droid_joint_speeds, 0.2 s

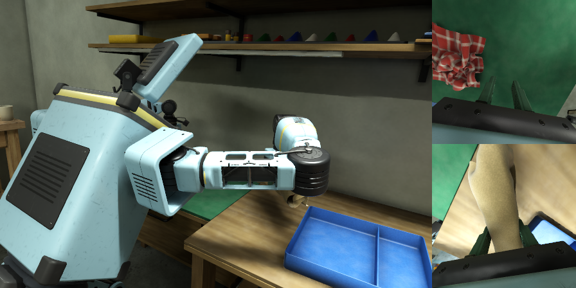R joints 139 72 -95 108 98 -98 -13, 468 -401 132, 0 0 -100, 76 -65 0, 52. L joints 123 39 -80 92 93 -96 -33, 561 196 110, 0 -9 -100, -100 -6 0, 34. Torso joints 325. Base. Camera -428 -712 513, 81 53 -27, 56 -83 5

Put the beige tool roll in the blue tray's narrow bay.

[-0.03, 0.45, 0.09, -0.13, -0.11, -0.14, -0.01, 0.61, 0.00, 0.00, 0.00, 0.00, 0.00, 0.00, 0.00, 0.69, 0.000, 0.000, 0.000, 0.00]
